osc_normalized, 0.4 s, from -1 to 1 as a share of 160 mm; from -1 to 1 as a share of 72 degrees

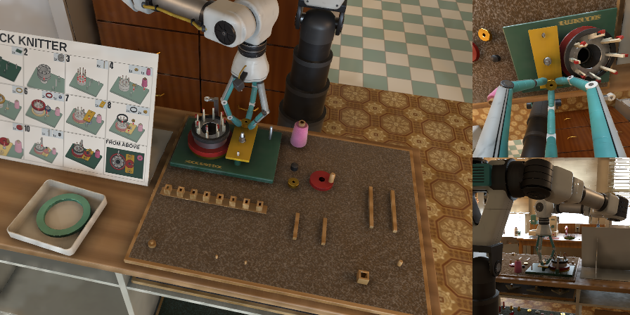R 395 -129 874, 0 0 -100, -59 -81 0, 19, tips 0 -16 199, 14 8 199, -14 8 199. Base. Camera 1184 8 1583, -68 -13 -72, -23 97 4

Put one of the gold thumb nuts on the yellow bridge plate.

[0.005, -0.005, -0.001, 0.001, -0.003, -0.674, 0.94, 0.000, 0.000, 0.000, 0.000, 0.000, 0.000, 0.000, 0.000, 0.000, 0.000, 0.000, 0.000]
